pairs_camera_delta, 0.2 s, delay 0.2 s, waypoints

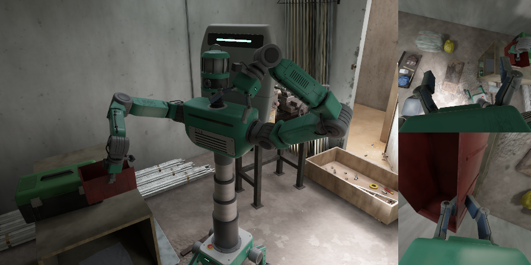R -403 215 1320, -34 75 57, 37 66 -65, 4. L 84 -66 916, -60 80 -3, -69 -50 51, 116. Base. Camera 1007, -6 -90 -43

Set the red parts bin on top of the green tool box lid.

R: position x=-12 y=-85 z=-26 rotation rx=-0.2 ry=-6.4 rz=-2.4 grip=-4 | L: position x=+1 y=+0 z=+0 rotation rx=-0.1 ry=+0.0 rz=+0.0 | base forward=+0 left=+0 turn_left=+0.0
